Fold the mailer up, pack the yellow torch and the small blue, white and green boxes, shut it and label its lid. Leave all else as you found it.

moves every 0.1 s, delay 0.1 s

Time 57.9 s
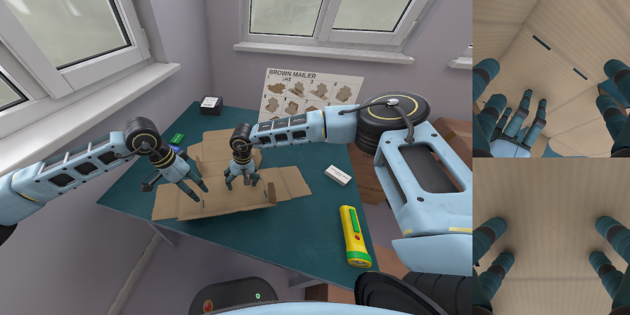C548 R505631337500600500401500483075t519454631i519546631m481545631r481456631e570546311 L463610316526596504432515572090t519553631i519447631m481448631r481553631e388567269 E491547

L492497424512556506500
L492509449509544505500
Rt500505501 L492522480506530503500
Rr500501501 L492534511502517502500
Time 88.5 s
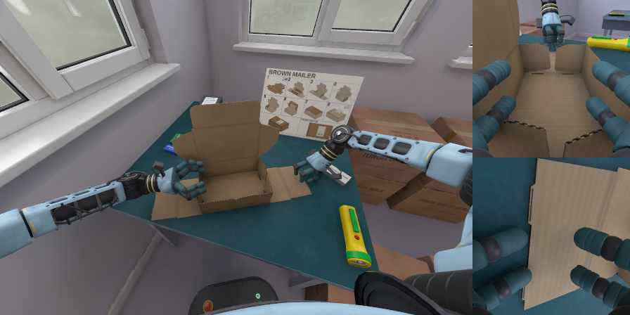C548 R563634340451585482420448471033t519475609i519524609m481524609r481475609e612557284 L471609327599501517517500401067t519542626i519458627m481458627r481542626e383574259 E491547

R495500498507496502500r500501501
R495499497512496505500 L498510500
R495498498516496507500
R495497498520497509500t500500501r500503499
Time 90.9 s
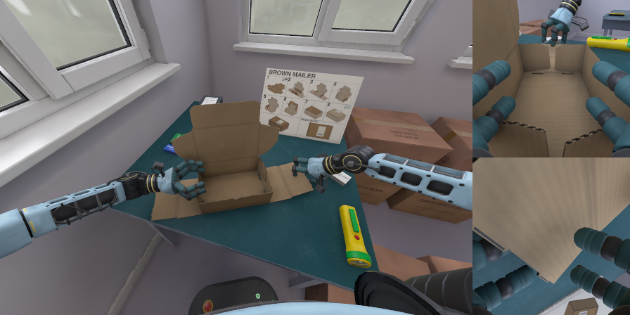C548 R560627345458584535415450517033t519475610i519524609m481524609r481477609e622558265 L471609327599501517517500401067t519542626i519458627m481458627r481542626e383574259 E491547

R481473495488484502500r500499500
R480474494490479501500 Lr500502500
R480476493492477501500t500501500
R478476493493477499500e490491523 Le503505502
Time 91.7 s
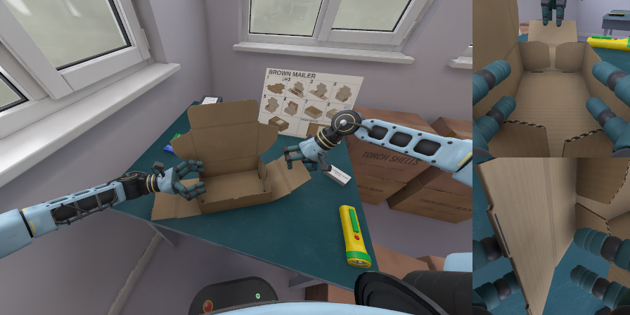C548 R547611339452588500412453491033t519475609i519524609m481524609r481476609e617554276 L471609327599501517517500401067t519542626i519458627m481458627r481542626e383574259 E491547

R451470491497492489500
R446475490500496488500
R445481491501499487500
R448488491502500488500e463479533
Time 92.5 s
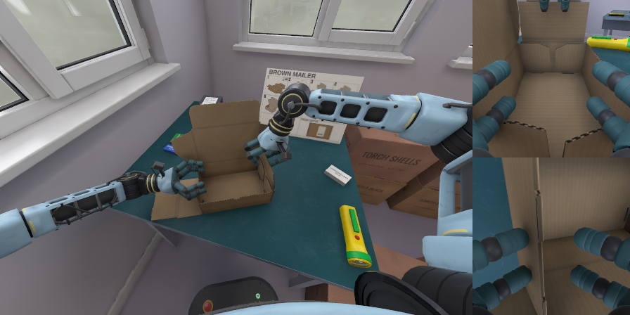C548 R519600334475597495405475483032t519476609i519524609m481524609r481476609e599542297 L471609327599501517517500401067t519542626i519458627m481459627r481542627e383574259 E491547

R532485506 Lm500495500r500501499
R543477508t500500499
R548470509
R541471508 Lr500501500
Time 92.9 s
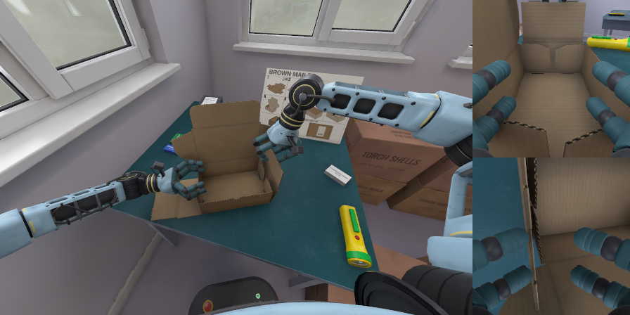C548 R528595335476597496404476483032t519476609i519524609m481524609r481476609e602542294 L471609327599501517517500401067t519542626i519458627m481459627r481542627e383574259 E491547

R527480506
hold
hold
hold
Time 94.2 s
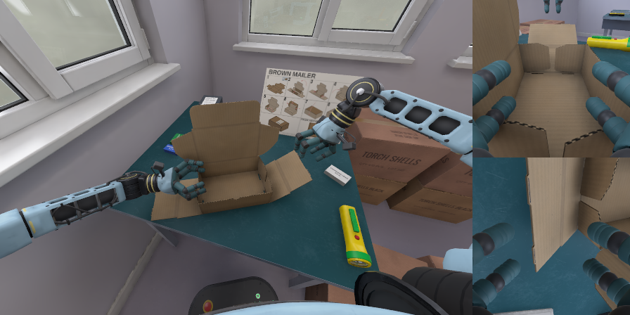C548 R561599341459591493410459484056t519463619i519536619m481537619r481464619e616550278 L471609327599501517517500401067t519542626i519458627m481458627r481541627e383574259 E491547

R531545506498501509500
R514549503499501508500e500509500
R501547500499501507500e499508504
R483532497499500507500e498505505 Lr500502501
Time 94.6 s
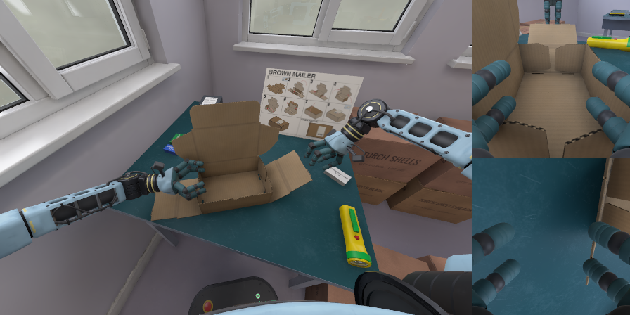C548 R571613343449586491416448485057t519463619i519537619m481537619r481464619e618554275 L471610327599501517517500401067t519542626i519458627m481458627r481541627e383574259 E491547

R467514494499500506500e498503505
R457491493e498498503
R453477493e498495502 Lr500502500
R450472492500500501500e497492504
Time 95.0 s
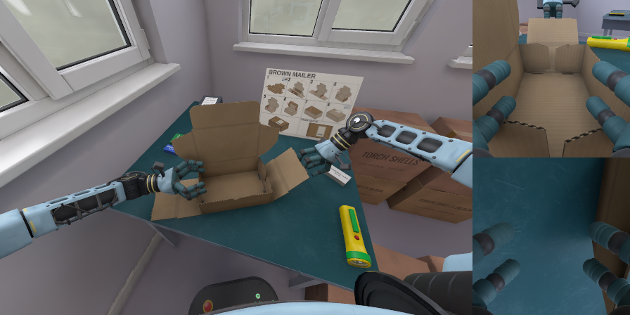C548 R562617341444582490419443486057t519463619i519537619m481537619r481464619e617555277 L471610327599501517517500401067t519542626i519458627m481458627r481542627e383574259 E491547

R448475491
R445482491
R444490491 Lr500502499
R445499491
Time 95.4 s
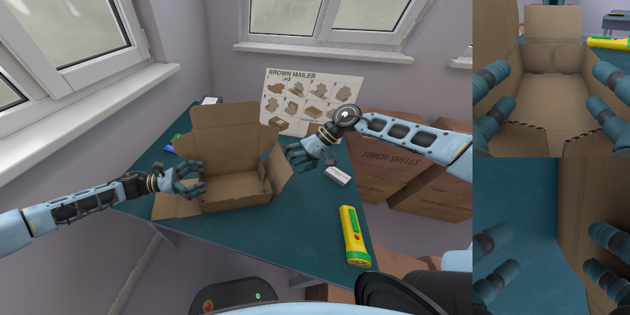C548 R545609339444582490419443486057t519463619i519537619m481537619r481464619e616553279 L471609327599501517517500401067t519542626i519458627m481458627r481542627e383574259 E491547

R448506491
R454512492
R460516493 Lm500495499
R467520494
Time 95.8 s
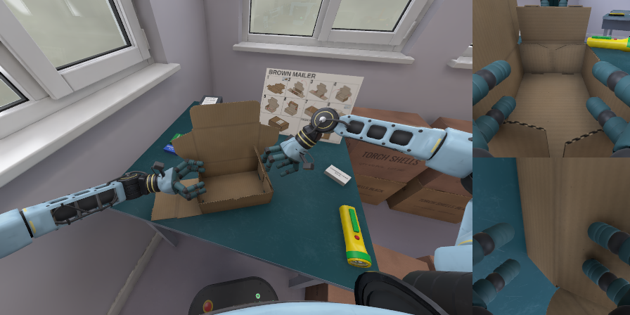C548 R529611336444582490419443486056t519463619i519536618m481535618r481464619e611552285 L471609327599501517517500401067t519542626i519458627m481458627r481542627e383574259 E491547

R472521495
R481517497i500501501
Rm500503501 Lm500495500
hold
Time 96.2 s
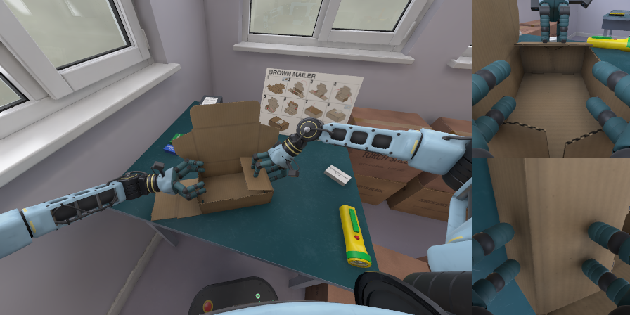C548 R521616334443582490419443486057t519463619i519537619m481536618r481464619e608554290 L471609327599501517517500401067t519542626i519458627m481458626r481542627e383574259 E491547

Lr500502500
hold
hold
R498506500501500493500t500508494i500492494m500492494r500508494
R497510500502500487500e487488512
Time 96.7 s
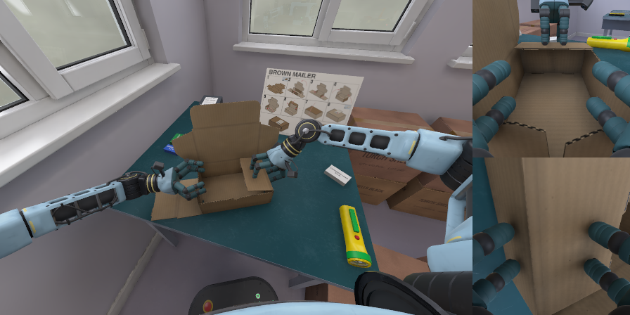C548 R521617334443582490419443486057t519463619i519537619m481538619r481464619e607554291 L471609327599501517517500401067t519542626i519458627m481458626r481542627e383574259 E491547

R497513500503500482500m500492494e484486515
R498514501504500480500t500498502i500495496m500500501r500498502
R499516501504500480500t500501500i500499500m500499500r500501500
R499517501504500480500t500505498i500495499m500495499r500506498
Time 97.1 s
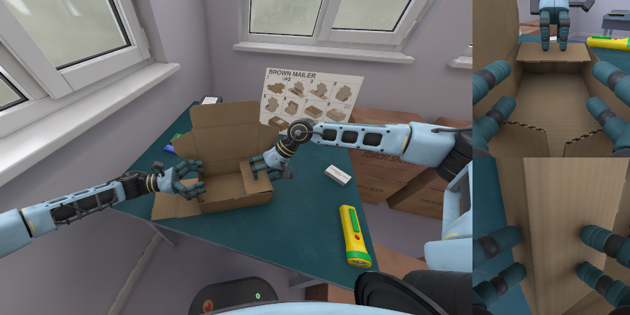C548 R521620334457590492412456484043t519470614i519529613m481530614r481470614e603550294 L471609327599501517517500401067t519542626i519458627m481458626r481542627e383574259 E491547

R501517501503500481500m500494498
R502518501503500481500t500503499
R502519501503500481500
R502519502504500481500r500501500 Lm500494501r500502501
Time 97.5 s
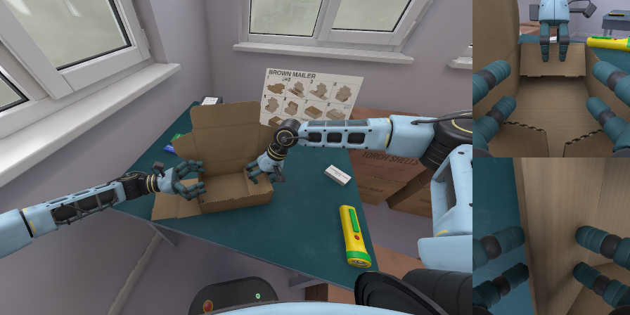C548 R522625334476597495404476483035t519474612i519525612m481526613r481474613e596548300 L471610327599501517517500401067t519542626i519458627m481459627r481542627e383574259 E491547

R503517502503500482500i500498500
R504515502503500485500t500502498i500497498m500496497r500504498
R505512501t500503498i500496498r500505497 Lm500494500
R505509501501500495500m500496497
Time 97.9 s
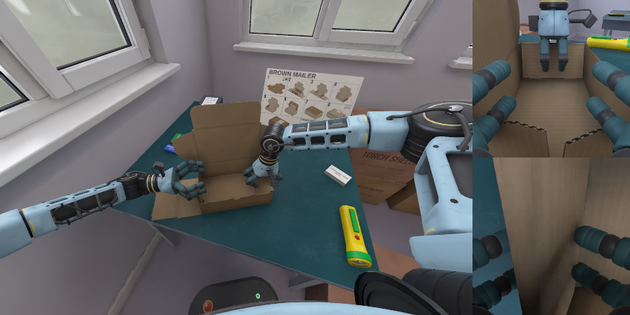C548 R523631335495600499402495483033t519475612i519524612m481525612r481475612e589546304 L471609327599501517517500401067t519542626i519458627m481459628r481542627e383574259 E491547

R505506501t500505496i500495495m500494495r500506495 Lm500494499
Rt500508496i500492495m500492495r500508495 Lr500501499
Rt500507496i500492495m500492495r500507495
Ri500492497r500506497
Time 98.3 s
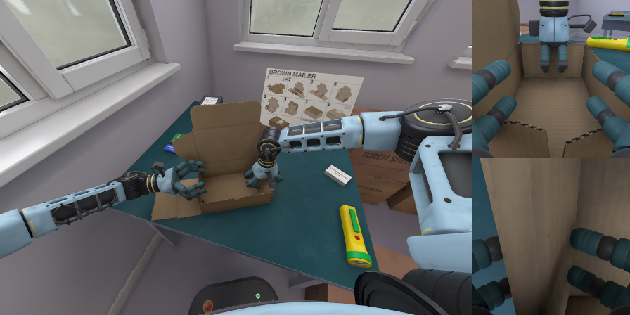C548 R524633335500600500402500483023t519481608i519520608m481520608r481481608e587547305 L471609327599501517517500401067t519542626i519458627m481459627r481542627e383574259 E491547

R500500501i500492496m500492496r500507496 Lm500493499
Rt500504498i500492496
Ri500491496m500492496r500507496
Ri500491495r500508495
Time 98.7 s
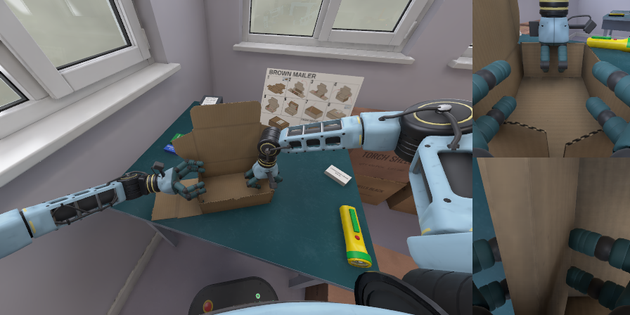C548 R525633335500600500402500483020t519482607i519518608m481518607r481482607e587547305 L471609327599501517517500401067t519542626i519458627m481459627r481542627e383574259 E491547

R500500500t500505497m500492495r500508495
Rr500509495
R500500500i500493495m500493496
R501500501t500504497i500493496r500508495
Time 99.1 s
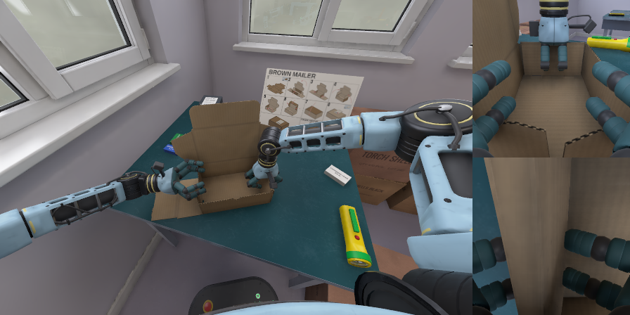C548 R525633335500600500402500483015t519484607i519515606m481515606r481484607e587547305 L471609327599501517517500401067t519542626i519458627m481458627r481541627e383574259 E491547

R502500501t500504497m500494496r500508495
R502500501t500504497i500494496m500494496r500508495
R502500501501500500500t500504497i500494496m500494496r500508495
R502500501i500493496m500494496
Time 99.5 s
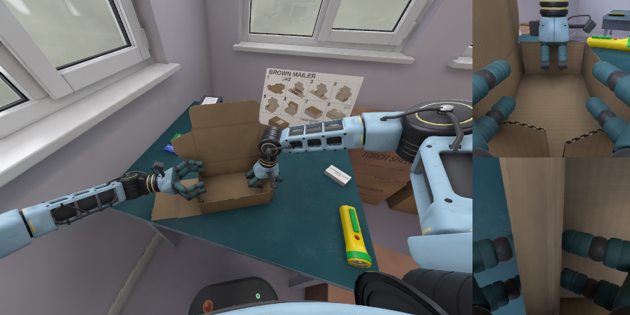C548 R525633335500600500401500483011t519486606i519513606m481513606r481486606e588547305 L471609327599501517517500401067t519542626i519458627m481458627r481542627e383574259 E491547

Rt500504496i500493495m500493495r500508494
Ri500493495
Rt500508495i500489494m500489494r500512493
Rt500508495 Lm500494500
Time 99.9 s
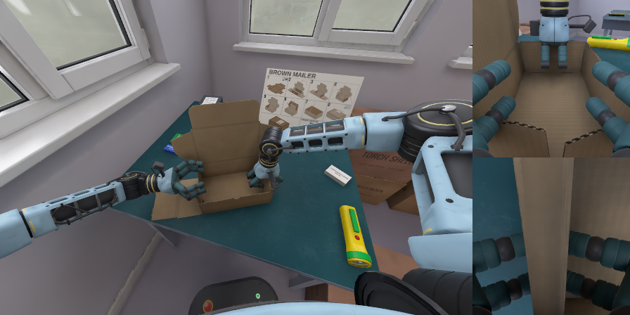C548 R526633335500600500401500483006t519488606i519510604m481510604r481489605e588547304 L471609327599501517517500401067t519542626i519458627m481458627r481542627e383574259 E491547

Rt500508495i500490495r500512493
Ri500490494m500490494
Rr500512492 Lr500502501
Ri500490493
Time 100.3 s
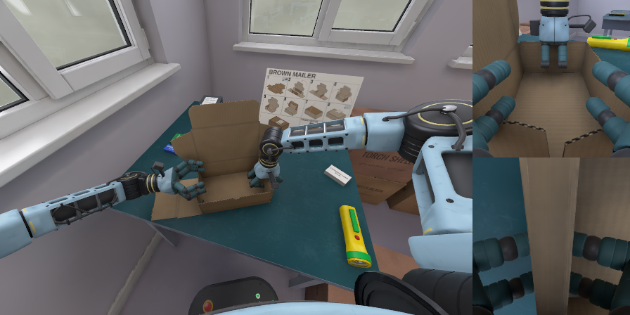C548 R526633335500600501401500483003t519490606i519509606m481509605r481490606e588547304 L471609327599501517517500401067t519542626i519458627m481458627r481542627e383574259 E491547

Rr500512491 Lm500495500
Lr500502500
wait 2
R499503500t500506496i500491494m500491494r500511492
R500506500t500505497i500493496m500493496r500509494
R500508501t500504497i500495497m500495497r500507495
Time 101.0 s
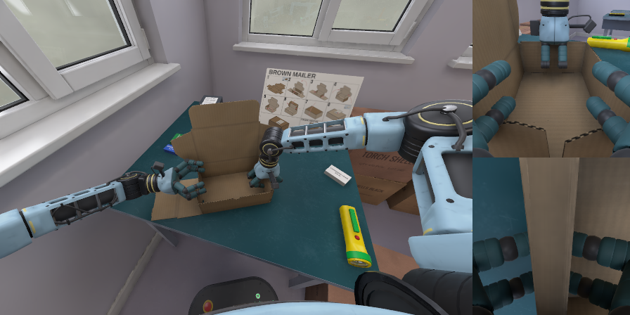C548 R526633335500600501401500483003t519490606i519509606m481509606r481490606e588547304 L471609327599501517517500401067t519542626i519458627m481458627r481542627e383574259 E491547

R499508501t500503498i500496498m500496498r500506496 Lm500495500r500501499
R499510500m500497498
R499512500i500497499m500497499r500505498 Lr500502499
R500513500t500502499m500498499 Lm500496500
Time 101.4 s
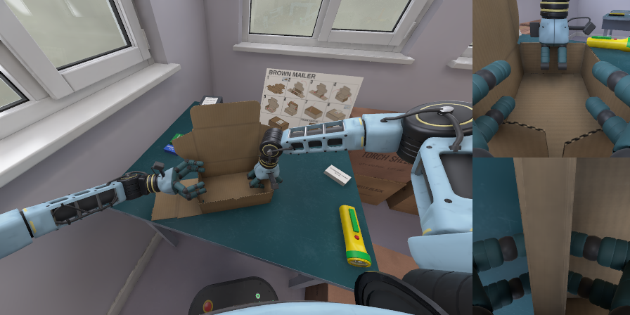C548 R526634335499600501401500483004t519489606i519509605m481510605r481489605e588547305 L471610327599501517517500401067t519542626i519458627m481457627r481541627e383574260 E491547

R500514500t500502500i500497499m500497499r500504499
R500514500
Lr500503500
hold
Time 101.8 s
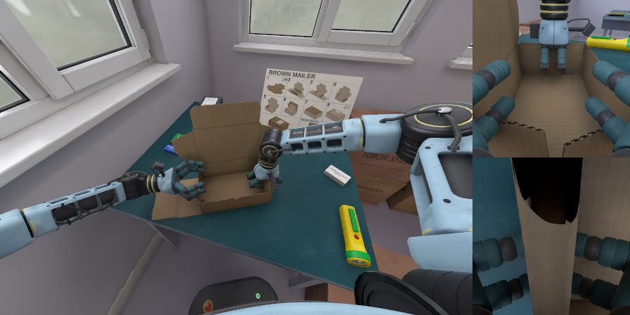C548 R526635336499600501401499483004t519489606i519510605m481510605r481489605e588548305 L471610327599501517517500401067t519542626i519458627m481458627r481541626e383574260 E491547

Rt500502500 Lm500496499r500504500
L499511502
hold
L500511502t500498497i500502495m500499495r500500496
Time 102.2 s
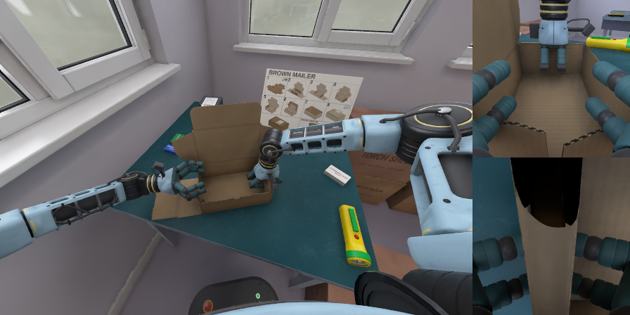C548 R526635336499600501401499483004t519489606i519510605m481510605r481489605e588548305 L471610327599501517517500401067t519542626i519458627m481459627r481541626e383574260 E491547

L503510503t500486486i500514485m500512485r500487485
L507510504t500486486m500512486r500487486
L508502501t500489488i500511488m500509488r500490488
L507491497t500499498i500500499m500499500r500500499
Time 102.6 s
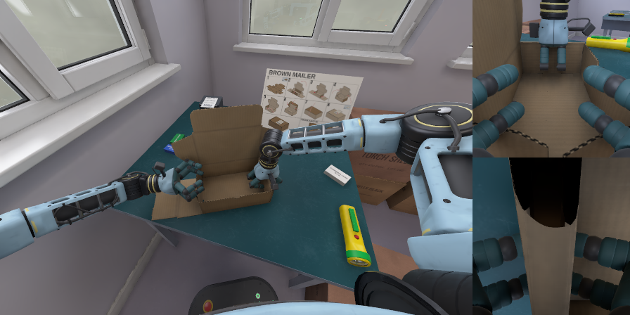C548 R526635336499600501401499483005t519489606i519510605m481510605r481489605e588548305 L472610327599501517517499401045t519530616i519469616m481470616r481530616e383574261 E491547

L503482493499501499500t500498499i500504498m500504498r500496498
L498475490502502501500t500495497i500508496m500508496r500492496
L482478488512509508500t500493496i500512494m500512494r500489494
L464487486524517515500t500501499i500499499m500499499r500501499
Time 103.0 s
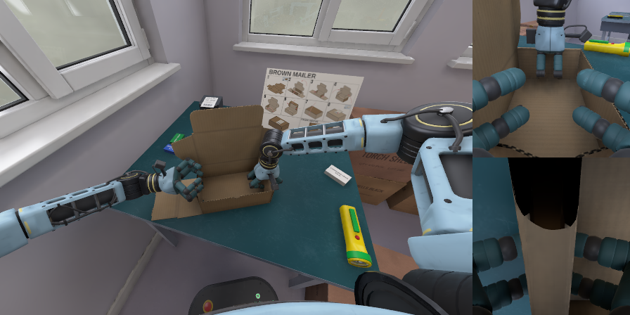C548 R526635335499600501401499483005t519489606i519510605m481510605r481489605e588547305 L473606325599501516516499401034t519525611i519475612m481475611r481525611e382572258 E491547

L448495484534524522500t500502500i500497500m500497500r500503500
L440500483540528526500
L437504483542530528500
L438506484543531529500
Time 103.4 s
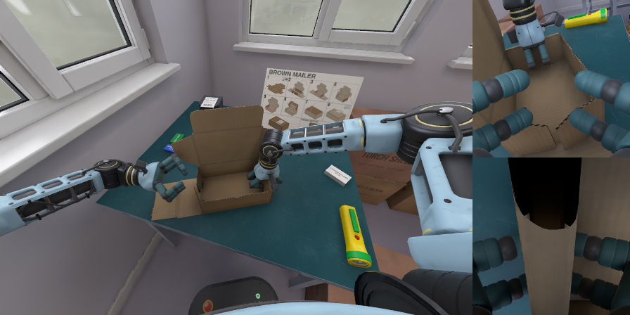C548 R526635335499600501401499483005t519489606i519510605m481510605r481489605e588548305 L460602319598518499494531405032t519525609i519476610m481476609r481524609e379565255 E491547

L443514489542531529500
L451523495542531530500
L458532502542531530500
L463538506543531530500
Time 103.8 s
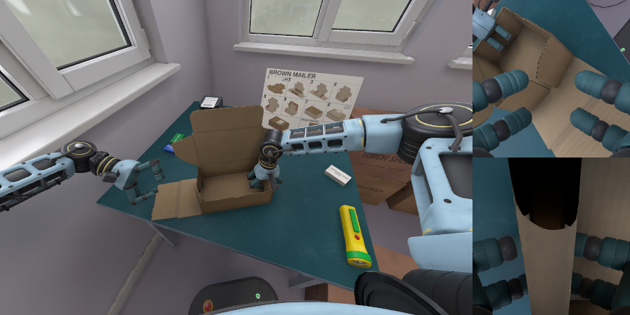C548 R526635335499600501401499483005t519489606i519510605m481510605r481489605e589548305 L442607315585551486453561437033t519525609i519476610m481476609r481524609e377559251 E491547

L469543507540529528500
L474546507535525525500e498499495
L483546505525518518500e499502497
L492543503e501504502
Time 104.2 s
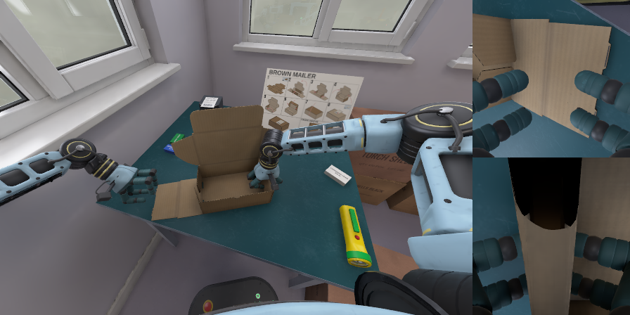C548 R526635335499600501401499483005t519489606i519510605m481510605r481489605e589548305 L431620316561579492421560485033t519525609i519476610m481476609r481524609e376559250 E491547

L499537502
L502530501
L502520501
hold
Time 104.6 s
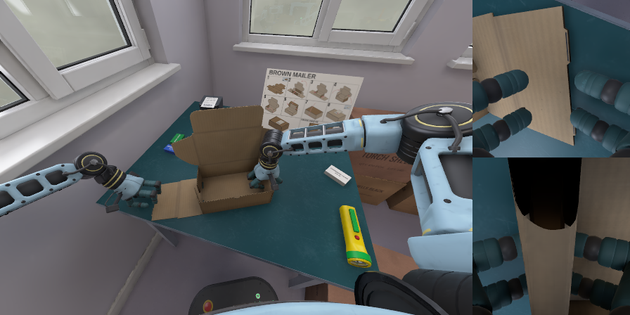C548 R526635335499600501401499483005t519489606i519510605m481510605r481489605e589548305 L429634317554584496416554499033t519525609i519476610m481476609r481524609e377561251 E491547

hold
hold
L501503501500500500500r500503502
hold
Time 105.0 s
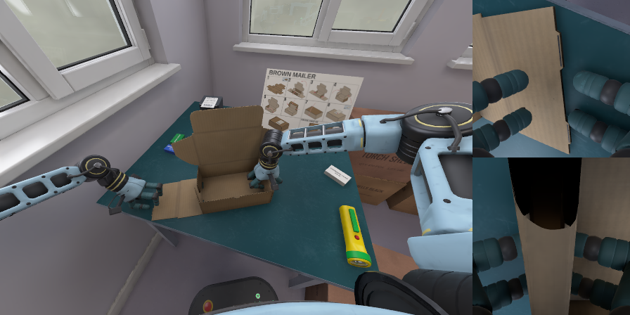C548 R526635335499600501401499483005t519489606i519510605m481510605r481489605e588548305 L428635317553585497415553499032t519523608i519476610m481476609r481522608e377561251 E491547

L502503501
L503503502r500504503
L505503502t500502502
L507503502r500505503
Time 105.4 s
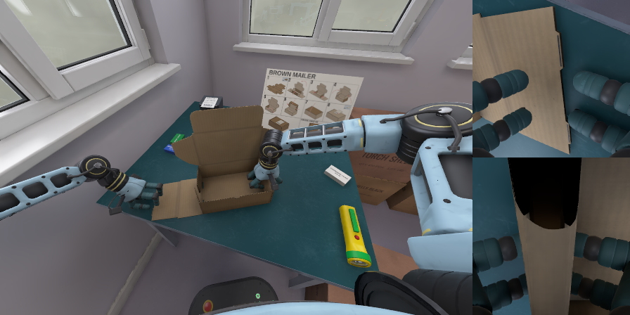C548 R526635335499600501401499483005t519489606i519510605m481510605r481489605e588548305 L429635317553585497415553499032t519523608i519476610m481476609r481522608e377561252 E491547

L508503503
L508503503t500502502r500505503
L508503503
L508504502
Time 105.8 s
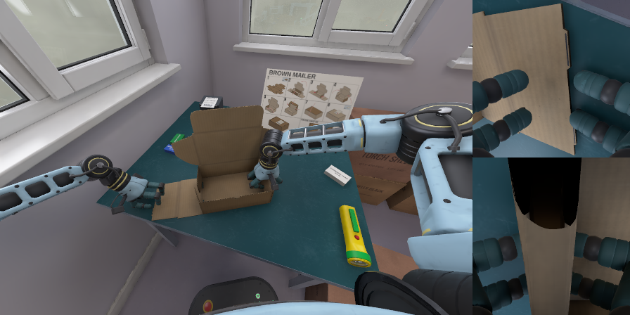C548 R526635335499600501401499483005t519489606i519510605m481510605r481489605e588548305 L430634318552585497415552499032t519524609i519476610m481476609r481524608e377561252 E491547

R500501501500500500500 L500501501500500500500r500504504
hold
Lt500502501
R500502501 L500501501
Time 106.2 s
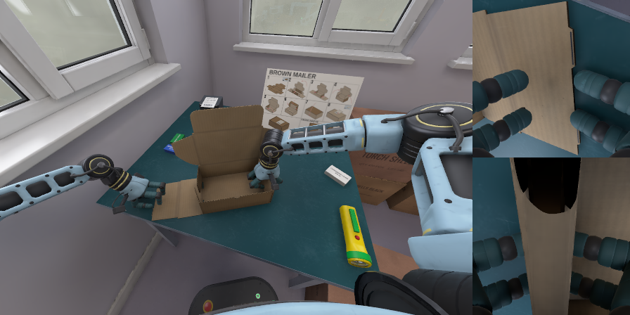C548 R526634335499600501401499483005t519489607i519510606m481510606r481489606e589547304 L431634317552585498414552499032t519524610i519476610m481476609r481524609e377561252 E491547

hold
hold
R500503501
R500506501 L503502501500501499500
R500510501 L504502501501502500500t500501500
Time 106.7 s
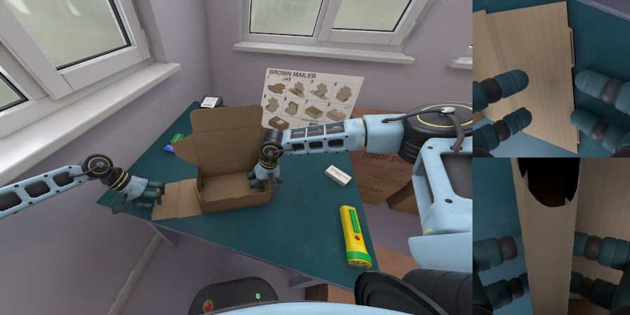C548 R526634335499600501401499483005t519489607i519510606m481510606r481489606e589547304 L431634317552585498415552499033t519525610i519476610m481476609r481524609e377560252 E491547

L505501501505503500500r500504503
R500510501 L505501500510504500500m500501499r500502501
L504500500515504499500t500498499i500504498m500504498r500496499
L504499500519503498500t500496498i500506497m500507497r500492496
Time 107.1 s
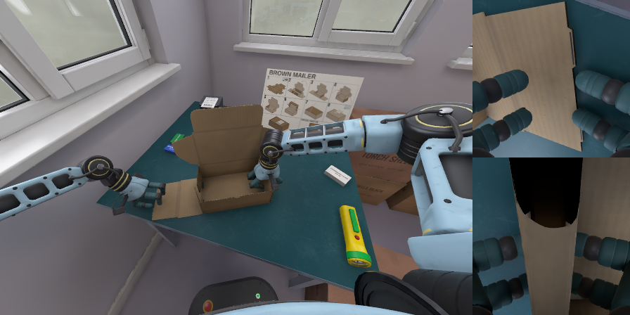C548 R526635336499600502401499483005t519489607i519510606m481510606r481489606e589548305 L431634318551586502414551505033t519525609i519476609m481476609r481526610e377561251 E491547

L504498500522503498500t500496498i500507496m500507497r500491495
L505496500523502497500t500501501i500497501m500497502r500498499
L506496501520497497500
L507497503514490497500m500494502
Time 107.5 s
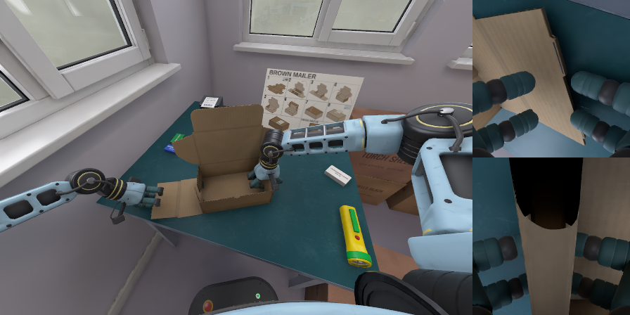C548 R526635335499600502401499483005t519489607i519510605m481510606r481489606e589548305 L431633318553581523416550519029t519523608i519478608m481479608r481525609e374561240 E491547

L508498505508483497500t500502501
L508499506503478497500
L507500507500476497500t500502501r500498500
L506500507499475497500
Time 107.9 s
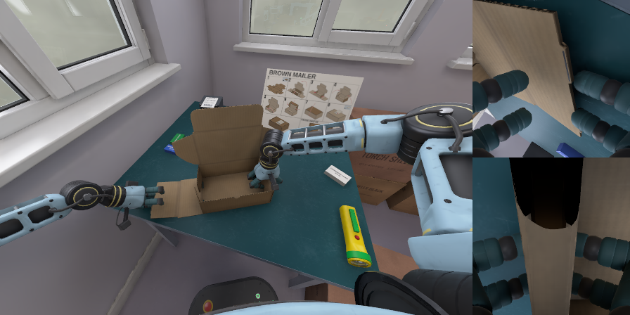C548 R526635336499600502401499483005t519489607i519510605m481510606r481489606e589548305 L432632320548578539414551504032t519524609i519476609m481476609r481525609e373560236 E491547

L504500506499478498500
L502500505498481498500
L500500505498484499500
L499501505498485499500r500498500
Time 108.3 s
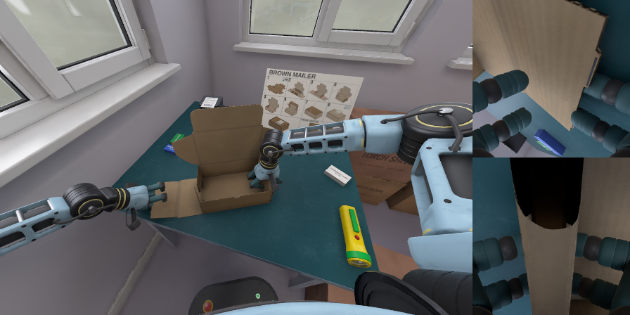C548 R526635335499600502401499483005t519489607i519510606m481510606r481489606e589548305 L432632321541578547416552486033t519525609i519476609m481476609r481525609e373560235 E491547

L499501504498485500500
L499501504498486500500
L498500503498487501500
L499500503498488501500e501507501
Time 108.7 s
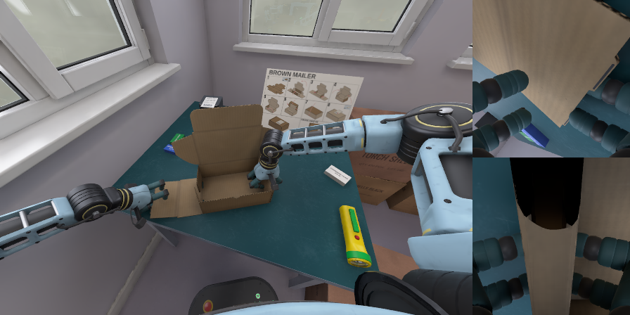C548 R526635335499600502401499483005t519489607i519510606m481510606r481489606e589548305 L432632322533579551419552472033t519525609i519476609m481476609r481523609e373561236 E491547

L499497504496488500500t500499500r500501500e501513499
L500491504492488498500e502517500
L502483505488490496500e503517504
L508476504486499494500r500501500e503512508
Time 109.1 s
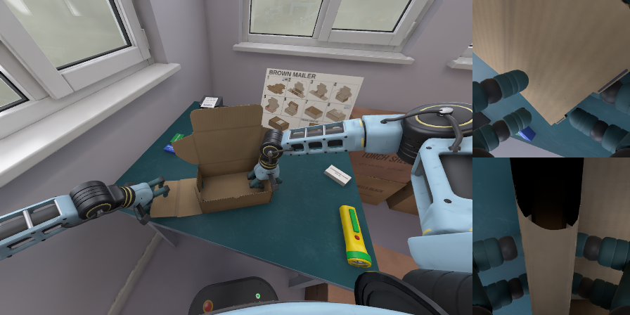C548 R526635335499600502401499483005t519489607i519510606m481510606r481489606e589548305 L431631323527582551424550458033t519525610i519476609m481476609r481524609e373564236 E491547

L514473503486508493500
L519472502489516494500
L521474502491520495500
L522476501493522496500t500499499
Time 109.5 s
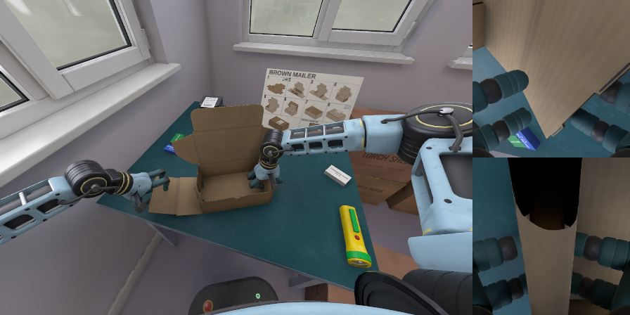C548 R526635335499600502401499483005t519489607i519510606m481510606r481489606e589548305 L435622323535586536424549457033t519525610i519476609m481476609r481524609e374567239 E491547

L523476501493523497500
L525475502493523499500
L529473503492521501500
L535471504491519504500
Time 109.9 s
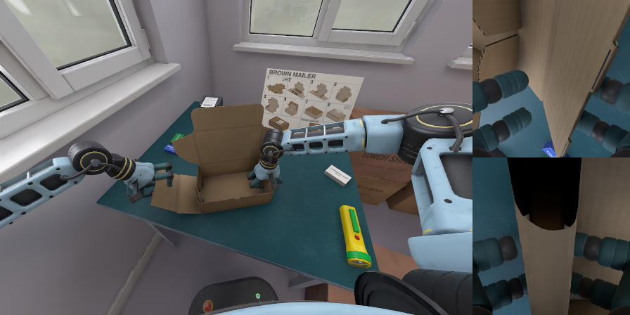C548 R526635335499600502401499483005t519489607i519510606m481510606r481489606e589548304 L443615323544587520417549473033t519525609i519476609m481476609r481524609e376568247 E491547

L542470506492514506500
L549471508493509509500
L554474510496504512500t500499500
L555480511497502513500
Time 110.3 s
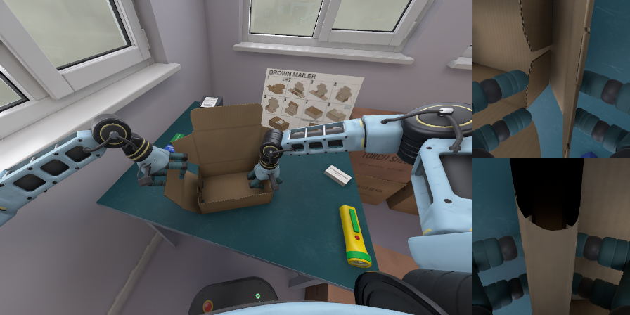C548 R526635335499600502401499483005t519489607i519510606m481510606r481489606e589548304 L456605324541591505410541483033t519524609i519476609m481476609r481524609e383568262 E491547

L553487511498501512500t500499500
L548493510498500511500
L537497507499500510500
L516496503
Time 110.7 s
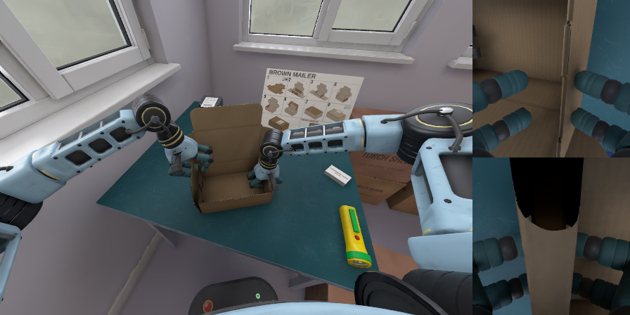C548 R526635335499600502401499483005t519489607i519510606m481510606r481489606e588548304 L473601327526596502405526483032t519524609i519476609m481476609r481524609e400564281 E491547

L493492499
L471485496
L458478493
L452471493
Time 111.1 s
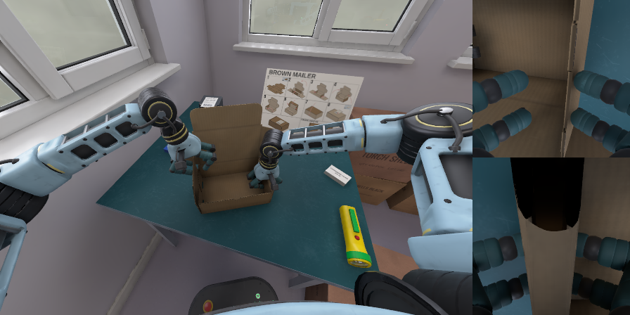C548 R526635335499600502401499483005t519489607i519510606m481510606r481489606e588548304 L470598327524597503404524483032t519524609i519476609m481476609r481524609e399563280 E491547

L456470493
L470478495
L484488498t500501500
hold
